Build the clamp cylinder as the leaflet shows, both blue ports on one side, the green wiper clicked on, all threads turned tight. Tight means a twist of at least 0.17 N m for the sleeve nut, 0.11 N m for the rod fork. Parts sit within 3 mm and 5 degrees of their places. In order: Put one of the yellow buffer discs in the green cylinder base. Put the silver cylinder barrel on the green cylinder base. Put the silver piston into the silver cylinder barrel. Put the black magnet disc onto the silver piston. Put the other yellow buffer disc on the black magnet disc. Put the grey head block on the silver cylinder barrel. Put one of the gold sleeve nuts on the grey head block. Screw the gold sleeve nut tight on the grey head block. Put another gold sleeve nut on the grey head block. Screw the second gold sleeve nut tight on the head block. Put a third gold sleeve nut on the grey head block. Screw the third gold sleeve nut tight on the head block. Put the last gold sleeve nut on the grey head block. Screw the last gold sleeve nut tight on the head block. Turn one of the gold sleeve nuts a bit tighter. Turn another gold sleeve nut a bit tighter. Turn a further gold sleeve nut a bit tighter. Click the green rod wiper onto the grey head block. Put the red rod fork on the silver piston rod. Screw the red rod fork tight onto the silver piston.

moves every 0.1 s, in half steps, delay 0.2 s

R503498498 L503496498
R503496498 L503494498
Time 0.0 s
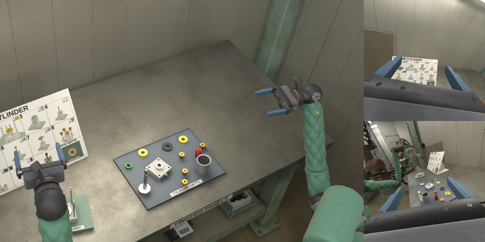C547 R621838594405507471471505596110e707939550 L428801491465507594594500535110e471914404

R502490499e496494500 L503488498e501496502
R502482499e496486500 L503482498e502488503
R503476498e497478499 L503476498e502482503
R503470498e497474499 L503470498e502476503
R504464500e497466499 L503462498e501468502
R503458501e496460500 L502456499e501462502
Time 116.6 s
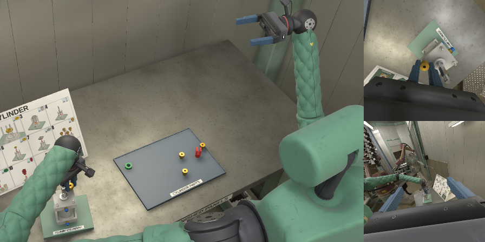C547 R582743579405507471471506596110e669844535 L446877510500600500422500437021e422795388

L505496496500614500500
L505496496500616500500
L503496495497614501500e498494518
L502496497499616502500
L502496497500616500500
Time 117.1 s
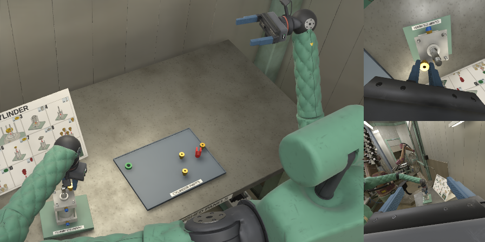C547 R582743579405507471471506596110e669844535 L447877510500600501406500535021e421792389

L502496497500614500500
L502496497500614500500
L502496497500616500500e498492518
L502496497500614500500
L502496497500616500500
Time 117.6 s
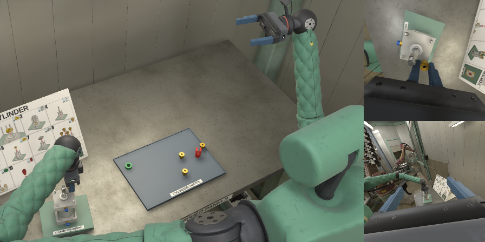C547 R582743579405507471471505596110e669844535 L447877510500600500495500600021e420789390

L501496498500614500500
L501496498500614500500
L501496498502610501500
L503496499502612501500
L503496499500612500510e499496516
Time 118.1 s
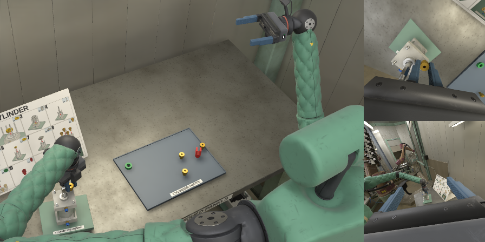C547 R582743579405507471471505596110e669844535 L447877510500600500579500562021e419787390

L503496499500580500508
L503496499500534500500
hold
hold
hold
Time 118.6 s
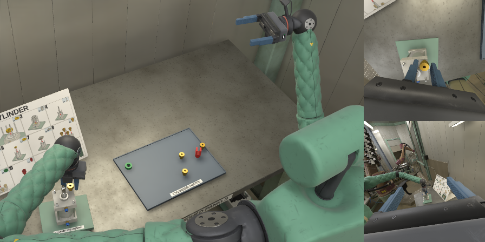C547 R582743579405507471471506596110e669844535 L447877510500600500600500499029e419786391

L504498498500454500500
L504498498500408500500
L503496499500388500500
L501496498499388502500e503510514
L501496498499388502500
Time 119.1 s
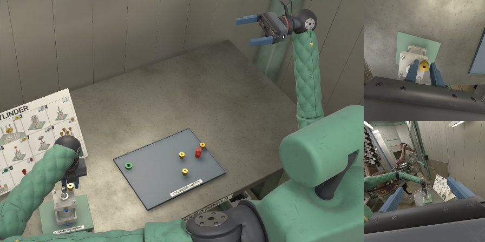C547 R582743579405507471471505596110e669844535 L447877510501600500581500559029e420788390

L503496499502386501500
L503496499502388501500
L501496498500386500500
L501496498500386500500
L504498498500386500500e504514512
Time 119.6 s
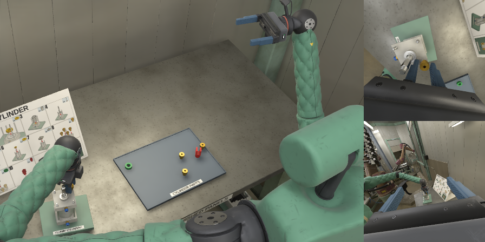C547 R582743579405507471471505596110e669844535 L447877510500600500488500599029e420790389

L504498498500388500500
L503496499500388500500
L503496499500386500500
L501496498500388500500
L501496498500386500500e506518513
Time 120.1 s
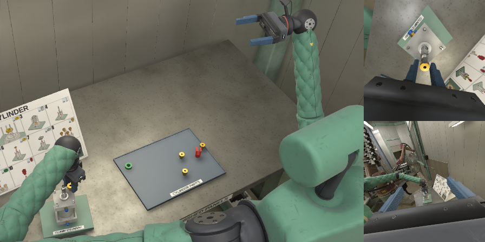C547 R582743579405507471471506596110e669844535 L447877510500600500413500549029e421792389

L502498497500386500500
L503496499500386500500
L503496499500388500500
L503496499500388500500e505516510
L503496499500386500500
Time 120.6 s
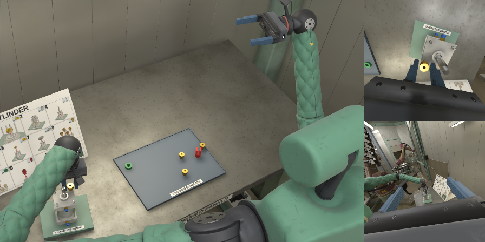C547 R582743579405507471471506596110e669844535 L447877510500600500420500439029e422795388

L503496499500388500500
L504498498500388500500
L503496499500386500500e506520509
L501496498500386500500
L501496498500388500500
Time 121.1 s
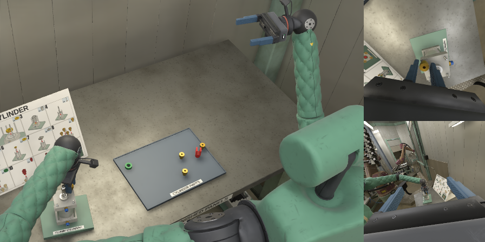C547 R582743579405507471471505596110e669844535 L447877510500600500503500400029e423799387

L504496498500388500500
L503496499499388502471e508522510
L503496499501420503500
L503498499502466501500
hold
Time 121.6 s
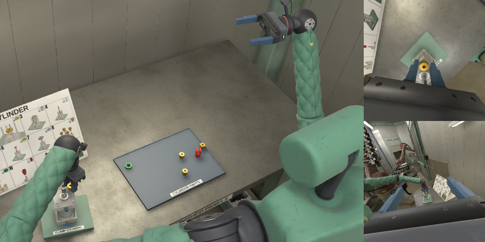C547 R582743579405507471471505596110e669844535 L447877510500600500583500445026e424802386

L504498498500500500500
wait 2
L504498498500548500500
L504498498500594500500
L504498498500614500500
L504498498500614500500e496490517
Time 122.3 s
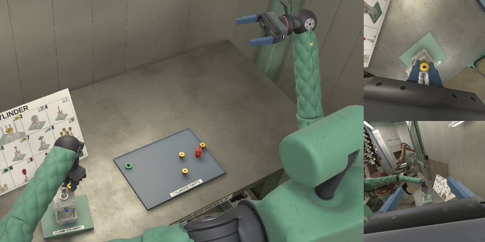C547 R582743579405507471471506596110e669844535 L447877510500600500564500423021e424801386

L504498498500614500500
L504498498500616500500
L504498498500618500500
L504498498500616500500
L504498498500614500500e498492518
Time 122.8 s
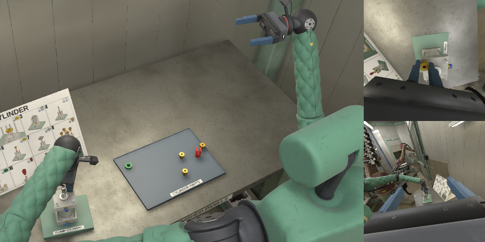C547 R582743579405507471471506596110e669844535 L447877510500600500474500403021e422797387

L504498498500614500500
L504498498500614500500
L504498498500612500500
L504498498500614500500
L504498498500616500500
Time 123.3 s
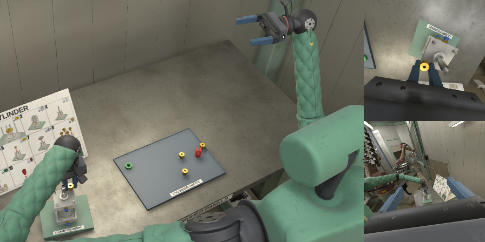C547 R582743579405507471471506596110e669844535 L447877510500600500404500474021e421794388

L504498498500614500500e498494518
L504498498500614500500
L504498498500614500500
L504498498500614500500
L504498498500614500500
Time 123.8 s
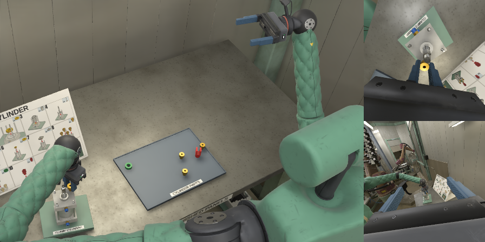C547 R582743579405507471471506596110e669844535 L447877510500600500438500578021e420791389

L504498498500612500500e499496516
L504498498500616500500
L504498498500614500500
L504498498500614500500
L504498498500614500500
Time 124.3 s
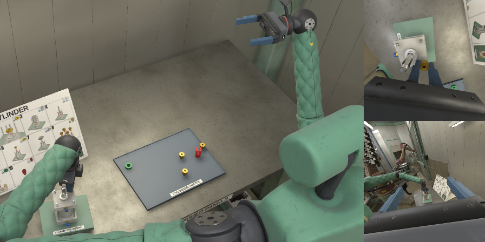C547 R582743579405507471471505596110e669844535 L447877510500600500527500596021e420789390

L504498498500614500500e499494516
L504498498500616500500
L504498498500612500510
L504498498500578500507
L504498498500536500500
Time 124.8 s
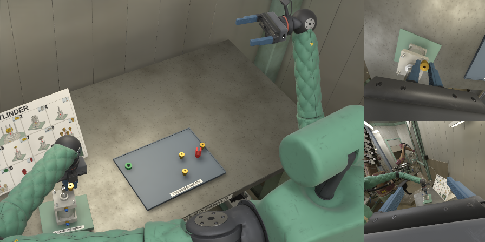C547 R582743579405507471471506596110e669844535 L447877510500600500597500524021e419786391

hold
hold
hold
hold
L501484498
L504468501500498500500
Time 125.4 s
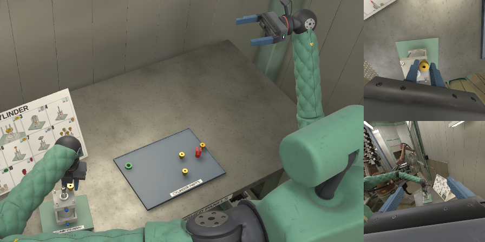C547 R582743579405507471471505596110e669844535 L447877510500600500600500498028e419786391

L519456508500490500500
L542456516500478500500
L574480529500462500500
L597510542500448500500e515542576
L608524547500442500500e521550588
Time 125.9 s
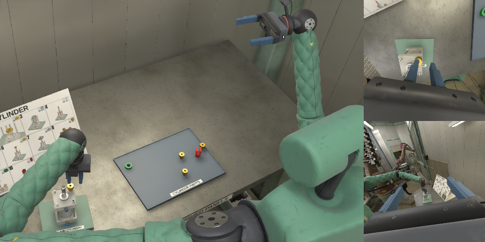C547 R582743578405507471471505596110e669844535 L455869513500600500599500515028e419787395

L611524549500438500508
L612524547500438500500
L610526543500438500500
L612526545500438500500
L609524545500440500500
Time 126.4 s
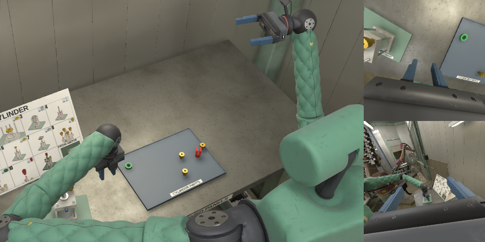C547 R582743579405507471471506596110e669844535 L487878528500600500572500570036e426801416

L612526547500440500500
L610526548502438501500e562562588
L608526547502438501500
L614526546500438500500
L612526547500438500500
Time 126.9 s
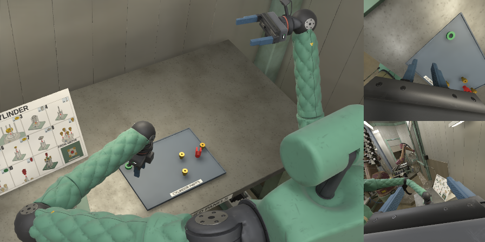C547 R582743579405507471471506596110e669844535 L513884539500600500529500596036e440817436

L609524545500440500500
L607526544500440500500
L606524546502442501500
L596522539502448501500
L575518532502458501500
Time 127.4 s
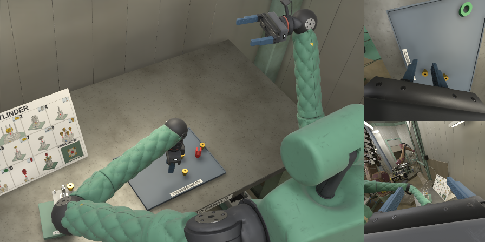C547 R582743579405507471471506596110e669844535 L543892552500600499472501596036e463834455

L547520519500472500500
L520520506501488498500
L503512499503496499500
hold
L499496497
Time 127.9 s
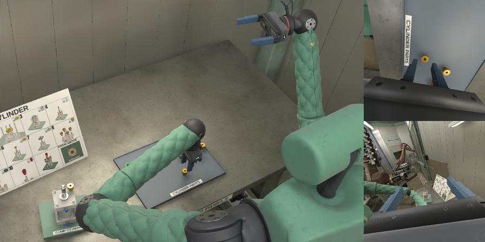C547 R582743579405507471471506596110e669844535 L554898557500600500452500588036e473840460

L501496498500500500500
L501498498
L498508499
L498518499
L498530499
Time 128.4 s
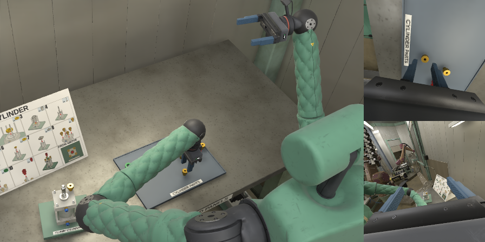C547 R583743579405507471471506596110e669844535 L554898558500600500452500588036e474841460

L499536497
L499534497
L499522497
L499510497
hold
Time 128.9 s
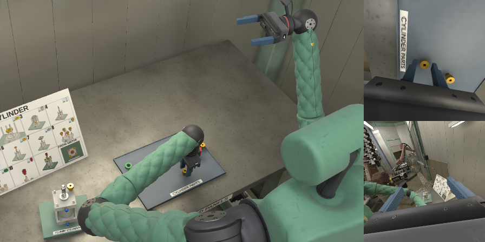C547 R582743579405507471471506596110e669844535 L554907558500600500452500588036e476843458

hold
L498496499500500500464
Le502494511
L499498497
L499498497
hold
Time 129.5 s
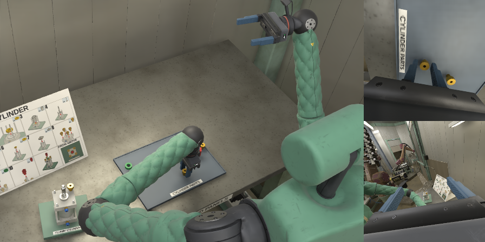C547 R582743579405507471471506596110e669844535 L554907558500600500452500588021e475843459

hold
L499486497
L498470496500498500500
L488448492500488500500
L473434482500474500500
L443436467500448500500
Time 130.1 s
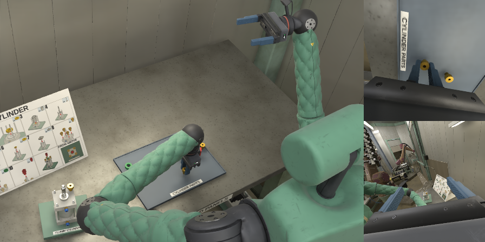C547 R582743579405507471471506596110e669844535 L552900557500600500447500584021e474841459

L417446451500424500500
L406454443500410500500
L400454441500402500500
L401454443500404500500
L403454444500404500500e465504425
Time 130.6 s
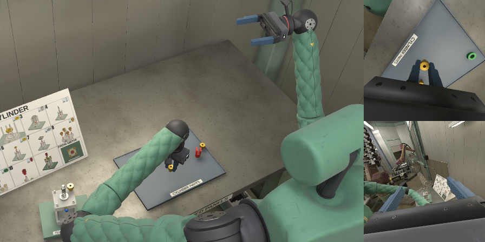C547 R582743579405507471471505596110e669844535 L530886544500600500403500524021e462843440

L402456445498404499500
L402456445498406499500
L401454443499404502500e470496428
L402454441499404502500e453470436
L403454444499404502500e450458438
